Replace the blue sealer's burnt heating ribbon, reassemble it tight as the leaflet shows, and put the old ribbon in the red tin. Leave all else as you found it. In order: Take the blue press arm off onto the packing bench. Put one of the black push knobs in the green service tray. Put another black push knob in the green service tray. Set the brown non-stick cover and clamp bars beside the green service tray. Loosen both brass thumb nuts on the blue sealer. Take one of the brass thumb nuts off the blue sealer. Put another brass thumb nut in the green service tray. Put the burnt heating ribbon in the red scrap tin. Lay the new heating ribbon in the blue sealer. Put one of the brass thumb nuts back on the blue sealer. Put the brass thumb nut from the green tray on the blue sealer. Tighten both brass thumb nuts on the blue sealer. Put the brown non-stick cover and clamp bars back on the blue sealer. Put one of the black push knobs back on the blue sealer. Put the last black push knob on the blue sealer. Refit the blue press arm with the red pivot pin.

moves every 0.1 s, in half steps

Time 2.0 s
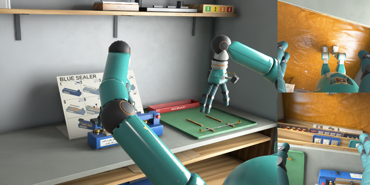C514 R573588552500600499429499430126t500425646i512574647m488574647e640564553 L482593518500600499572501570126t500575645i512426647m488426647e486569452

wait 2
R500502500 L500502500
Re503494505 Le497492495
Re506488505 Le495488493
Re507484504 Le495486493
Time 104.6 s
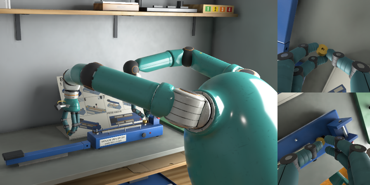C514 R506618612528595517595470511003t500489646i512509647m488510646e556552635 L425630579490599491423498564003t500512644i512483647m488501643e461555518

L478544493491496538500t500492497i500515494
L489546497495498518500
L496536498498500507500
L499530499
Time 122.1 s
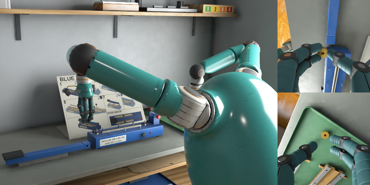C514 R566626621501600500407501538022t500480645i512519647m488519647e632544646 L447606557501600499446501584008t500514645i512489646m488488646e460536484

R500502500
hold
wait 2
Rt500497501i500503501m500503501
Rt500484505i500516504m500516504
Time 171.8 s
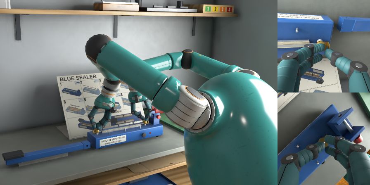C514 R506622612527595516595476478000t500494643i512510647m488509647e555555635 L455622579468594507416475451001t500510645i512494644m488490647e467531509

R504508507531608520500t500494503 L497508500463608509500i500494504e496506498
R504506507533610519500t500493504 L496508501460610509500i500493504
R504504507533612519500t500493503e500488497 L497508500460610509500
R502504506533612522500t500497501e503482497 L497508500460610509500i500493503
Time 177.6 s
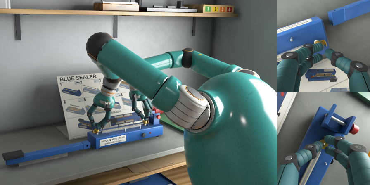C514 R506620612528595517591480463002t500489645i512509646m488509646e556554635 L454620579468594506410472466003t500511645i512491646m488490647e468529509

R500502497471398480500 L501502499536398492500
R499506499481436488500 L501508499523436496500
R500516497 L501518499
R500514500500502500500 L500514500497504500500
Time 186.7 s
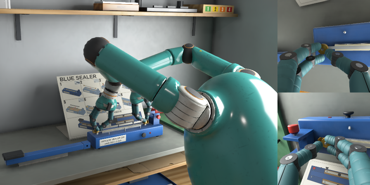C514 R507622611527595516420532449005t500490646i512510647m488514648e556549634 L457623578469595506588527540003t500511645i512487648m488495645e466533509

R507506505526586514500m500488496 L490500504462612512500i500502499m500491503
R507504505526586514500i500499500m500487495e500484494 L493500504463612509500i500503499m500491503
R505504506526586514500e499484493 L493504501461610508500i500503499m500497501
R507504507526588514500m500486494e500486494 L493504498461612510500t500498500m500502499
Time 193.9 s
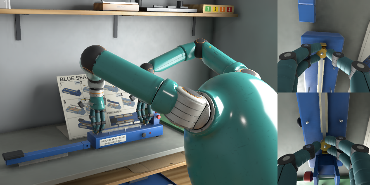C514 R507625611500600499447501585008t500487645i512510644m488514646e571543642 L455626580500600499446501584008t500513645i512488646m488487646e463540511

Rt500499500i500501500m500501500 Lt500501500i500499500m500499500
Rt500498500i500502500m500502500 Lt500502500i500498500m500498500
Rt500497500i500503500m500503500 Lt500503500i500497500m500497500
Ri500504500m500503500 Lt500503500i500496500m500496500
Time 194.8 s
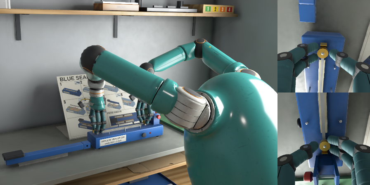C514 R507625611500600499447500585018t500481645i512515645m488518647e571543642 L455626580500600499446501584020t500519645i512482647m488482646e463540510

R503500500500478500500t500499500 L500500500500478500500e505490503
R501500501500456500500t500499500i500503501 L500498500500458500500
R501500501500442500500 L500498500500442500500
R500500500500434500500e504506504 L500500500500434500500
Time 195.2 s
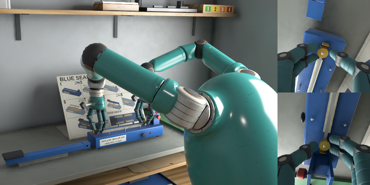C514 R507625611499600499425500567021t500480645i512518647m488518647e572544643 L455625580500600499425501566021t500520645i512481647m488481646e464538511

R500502500500438500500 L499502499500440500500
R500500500500450500500 L499500499500450500500
R501500501500472500500 L500500500500472500500
hold
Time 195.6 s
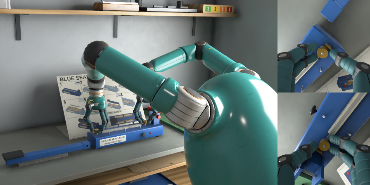C514 R507625612499600499407500536021t500480645i512519647m488518647e572546643 L455625579500600499406500535021t500520645i512481647m488481646e465536512

hold
L499500499500500500500
Rt500504500i500495500m500495500 Lt500496500i500504500m500503500
Rt500505500m500494500 Lt500495500i500505500m500504500
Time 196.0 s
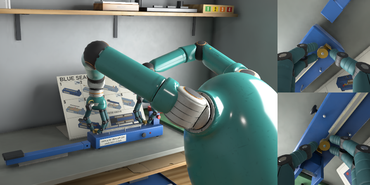C514 R507625612499600499407500536020t500481645i512519647m488518647e572546643 L455626579500600499406500535020t500519645i512482647m488481646e465536512

Rt500505500i500499500m500494500 Lt500495500i500505500
Rt500501500m500494499 Lt500495500i500505500m500499500
Rt500506498i500493498m500494498 Lt500499500i500505500
Rt500517492i500484494m500486494 Li500502500
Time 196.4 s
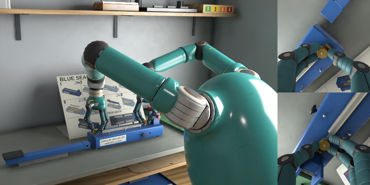C514 R507625612499600499407500536015t500483646i512518647m488514647e572546643 L454626579500600499406500535014t500515646i512486647m488482647e465536512

Rt500527485i500476490m500478489 Lt500489495i500508496m500510497
Rt500529483i500474488m500477488 Lt500478489i500516492m500518493
R497498497499502499500i500474488m500479489 L500500500500502500500t500478489m500518493
R496496496500516500500t500526485m500482491 L501498501500516500500t500477488i500517493m500519493
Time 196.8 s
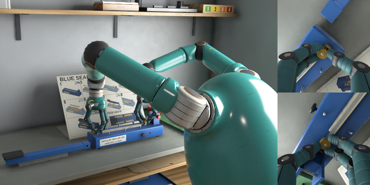C514 R508625612500600499408501539008t500487644i512515647m488508644e572546643 L454626579500600498407501537010t500513645i512489646m488484646e465537512

R495496494500530500500m500483492 L501498501500532500500t500475486i500518491m500521491
R495496494499540501500i500477489 L501498501501542499500t500472484i500521490m500522490
R495496494499546501500e498488494 L503498503501546499500m500520491
R493496495499548501500e496486493 L503496503500548500500
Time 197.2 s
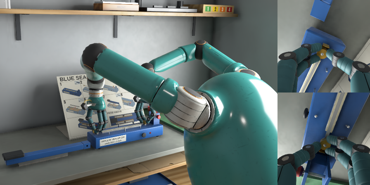C514 R508625612500600499424501565007t500487644i512513646m488510645e572545643 L454626579500600499423501563008t500513644i512489646m488487646e464538511

R495496497499548501500i500480490m500480490 L503498500500550500500
R496496496500544503500 L503498500500546500500
R496496496501538501500 L503498500500538500500
R497498497500524500500t500526485i500482492m500478489 L503498500500524500500
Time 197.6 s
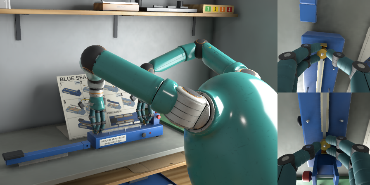C514 R507625612500600499445501584007t500487644i512511645m488512646e571543642 L455626580500600498445501583008t500513644i512488646m488487646e463540511

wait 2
Rt500520490i500487495m500482492 Lt500479489i500517492m500514494
Rt500507497i500496498m500493498 Lt500493497i500506498m500505498
Rt500499500i500501500m500501500 Lt500501500i500499500m500499500
Rt500498500i500502500m500502500 Lt500502500i500498500m500498500
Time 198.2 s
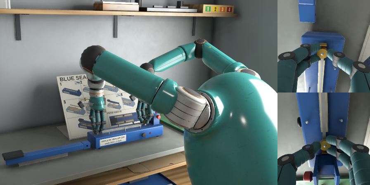C514 R507625611500600499447501585009t500486644i512512646m488513646e571543642 L455626580500600498446501584010t500514645i512487646m488486646e463540511

R497498500t500497500i500503500m500502500 Lt500502500i500497500m500497500
Rm500502500 Lt500502500i500497500m500497500
Lm500497500
Rm500501499 Lt500501499m500499500
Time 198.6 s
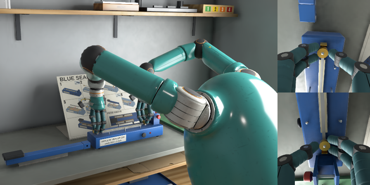C514 R507625611500600499447501585016t500483644i512515646m488516647e571543642 L455626580500600499447501585017t500517645i512483647m488483646e463540511

R500500500500496500500 L500500500500496500500
R500500500500478500500 L499500499500478500500t500501500i500498500e505490503
R500500500500458500500 L499500499500456500500t500502501m500499501
R501500501500442500500t500501499m500499500 L500498500501440501500
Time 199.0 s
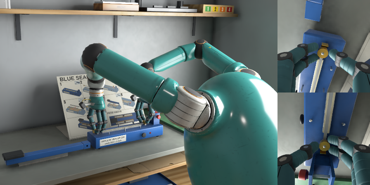C514 R507625611500600499430501571016t500483644i512515646m488517646e571544642 L455625579500600499429501570020t500519645i512482647m488482646e464538511

R503500500500434500500t500501500 L500500500500434500500
R503500500500438500500e501502501 L499500499500440500500t500501500
R500500500500450500500 L499500499500452500500
R500500500500472500500 L499500499500472500500
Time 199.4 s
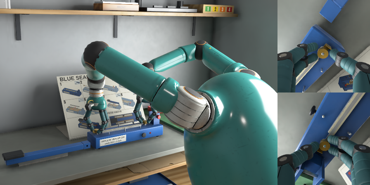C514 R507625611500600499407500537015t500483644i512515646m488516646e572545643 L455625579500600499407501537021t500520645i512481647m488481647e465537512

hold
Rt500501499
hold
Rt500498501i500497501m500498501 Lt500496500i500504500m500505500
Rt500497502i500496501m500497501 Li500505500
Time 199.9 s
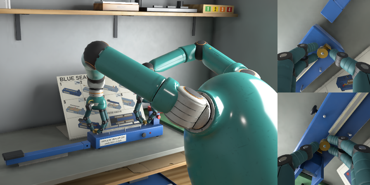C514 R507625612500600499407500536015t500482644i512514647m488516646e572545643 L454625579500600499406500535019t500518645i512483647m488482647e465537512

Rm500496500 Lt500496500i500505500m500501500
Ri500494500m500499500 Lt500496500i500505500
Rt500499500i500494500 Lt500500501i500505500
Ri500494500 Lt500490496i500508497m500511496
Ri500493500 Lt500480490i500516492m500520492
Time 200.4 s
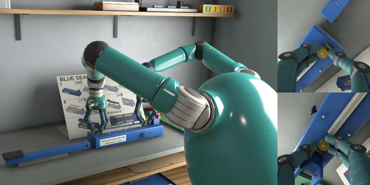C514 R507625612499600499407500536015t500480646i512510648m488515647e572545643 L454625579500600499406501535014t500516646i512487647m488483647e465537512

Rt500512496i500491496m500491497 Lt500475486i500519490m500523490
Rt500523490i500483491m500482493 Lt500474485i500519490m500525489
Rt500530484i500477486m500476488 Lt500474485i500516492m500526488
R501500501500502500500t500527485 L503498503501500501500t500474485i500515493
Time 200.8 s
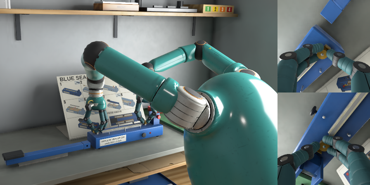C514 R507625611499600498407500536007t500485644i512505646m488513646e572545643 L454626579500600499407501536008t500513644i512492644m488484647e465537512

R501500501500516500500t500526486i500481489m500475488 L503498503501514501500
R503500503500532500500i500482491 L503498503500530500500
R500502503500542500500t500523488m500473487 L503498503500542500500
R501506501500546500500t500519490m500475488 L504498504500548500500i500513494
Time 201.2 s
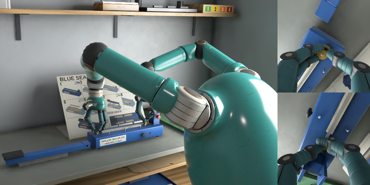C514 R507624612499600499416500554000t500491641i512495640m488513646e572545643 L454626579500600499415501553007t500513644i512492644m488486646e464538511

R500508500500548500500t500520489i500491495 L504498504500548500500
R500508497500548500500e495492494 L504498504500548500500e499502499
R499508496500544500500e495492494 L503498503500544500500i500517492m500522489
R497508497499538501500m500480490e497496497 L501498501500538500500
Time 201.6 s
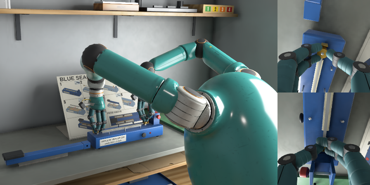C514 R507624612500600500439500579000t500492641i512495641m488509645e572543642 L455626580500600499438501578007t500513644i512489645m488488646e464539511

R496508496499524501500 L501500501500524500500
Li500521490m500519490
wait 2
R496504496t500517491i500494497m500483492 Lt500486494i500511496m500510496
R496500496t500506498i500506502m500493497 Lt500499500i500501500m500500501
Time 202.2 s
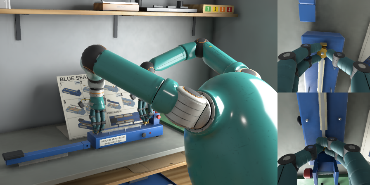C514 R508624612500600499447500585000t500492642i512495641m488509645e572542642 L455626580500600499446501584008t500513644i512488646m488489646e463540511

Rt500492502i500519505m500506500 Lt500501500i500499500m500499500
Rt500487503i500520505m500511501 Lt500503500i500498500m500497500
R496500496i500521505m500512501 L499500499t500503499i500497499m500497499
Rt500492503i500519505m500510502 Lm500497499
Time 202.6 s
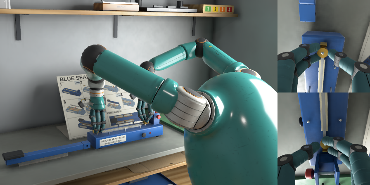C514 R507623611499600499447501585012t500482644i512507643m488517646e572542642 L455625580500600499446501584014t500517645i512485646m488486646e463539511

Ri500518505m500504501 Li500498500
R497504503500498500500i500518505m500500501 L499500501500498500500m500498500
R499504501500482500500i500507502m500498500 L500500500500478500500t500499500m500499500
R500500500500462500500i500498500 L499500499500456500500
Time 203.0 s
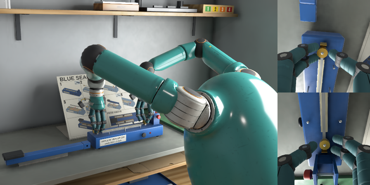C514 R507624611499600499443501582026t500479646i512525648m488520647e572543642 L455625580500600499441501581017t500518644i512483646m488483646e463539511

R501500501500448500500i500495499 L499502499500442500500i500499500m500499500
R501500501500440500500i500495499 L500502500500434500500t500502501i500498500m500498500
R501502501501440499500e499506501 L500500500500438500500t500503501
R500502500500446500500 L500500500500450500500
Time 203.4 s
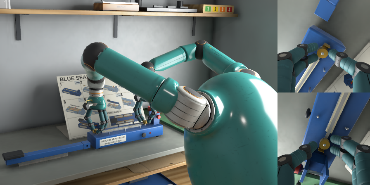C514 R507624612499600499414500551023t500479646i512520647m488520647e572545643 L455625579500600499411501546019t500518644i512482646m488482646e465537512

R500506500500464500500 L500500500500472500500t500502501i500499501m500499501
R500510500500484500500
hold
R500502500
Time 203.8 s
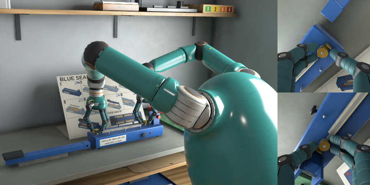C514 R507625612499600499407500536023t500479646i512520647m488520647e572546643 L455625579500600499406501535022t500520645i512481647m488481647e465537512

R500500500500500500500
hold
Rt500505500i500495500m500495500 Lt500496500i500505500m500505500
Rt500506500 Lt500495500
Rt500506500i500498500m500495500 Lt500495500i500506500m500501500
Rt500501500i500500499m500494500 Lt500495500i500506500
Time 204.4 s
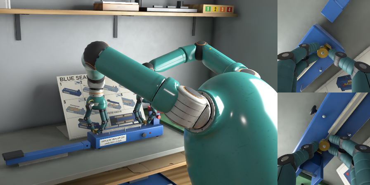C514 R507625612499600499407500536017t500483646i512518647m488515647e572546643 L455625579500600499406501535016t500517646i512485647m488482647e465537512

Rt500500499i500500499m500494500 Lt500501500i500503500
Rt500507497i500494498m500496498 Lt500489495i500509496m500511496
Rt500520491i500485495m500488494 L500500500t500479489i500517492m500520492
Rt500529485i500477491m500480490 Lt500471483i500523488m500527488
Rt500531483i500474489m500478489 Lt500472484
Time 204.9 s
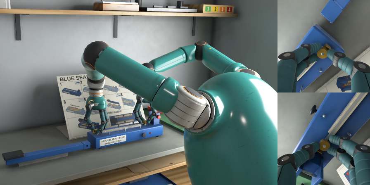C514 R507625612499600499407500536013t500485645i512518647m488513646e572546643 L454626579500600498406501535010t500514644i512489646m488484647e465537512

Lt500473485i500519491
R499500499500502500500 L503498503503502500500i500514493m500526488
R496498496500514500500t500528484 L503498503503514500500
R496498496499530501500 L503498503500530500500
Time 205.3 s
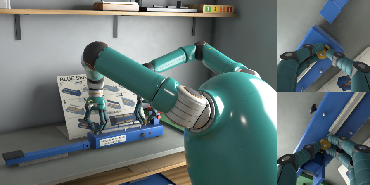C514 R508625612500600500409500541008t500487644i512516646m488509645e572546643 L454626579500600499408501540007t500513644i512492644m488484647e465537511

R493498495499540501500m500483492 L504498504500540500500
R493498495499542501500e495490494 L504498504500542500500
R493498495499540501500e496486493 L504498504500542500500e500498503
R493498495499536501500 L505498503500536500500
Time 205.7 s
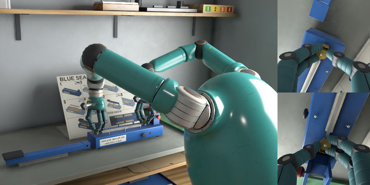C514 R508625612500600499424501565007t500487644i512514646m488510645e572544643 L454626579500600499424501565007t500513644i512490645m488486646e464538511

R495498497500522500500 L504498502500524500500
Li500518492m500522489
R496498498500502503500
hold
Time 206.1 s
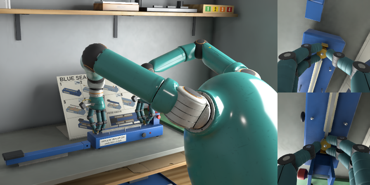C514 R508625612500600499431501572007t500487644i512513646m488511645e572544642 L454626580500600499431501572007t500513644i512489645m488487646e464539511

hold
Rt500521489i500485493m500485493 Lt500480490i500514494m500516493
Rt500507497i500495498m500495498 Lt500493497i500505498m500506498
Rt500499500i500501500m500501500 Lt500501500i500499500m500499500
Rt500498500i500502500m500502500 Lt500502500i500498500m500498500
Rt500497500i500503500m500503500 Lt500503500i500497500m500497500
Rt500497500i500504500m500503500 Li500497500m500497500
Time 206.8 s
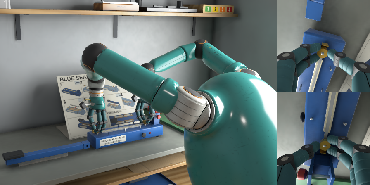C514 R507625612499600499431500572013t500484645i512515646m488514646e572544642 L455625580500600499431501572013t500516645i512487645m488485647e464538511

Rm500503500 Lt500502500m500497500
Ri500502500 Li500498500
R500498500 L500498500t500500499
R500488500 L500488500
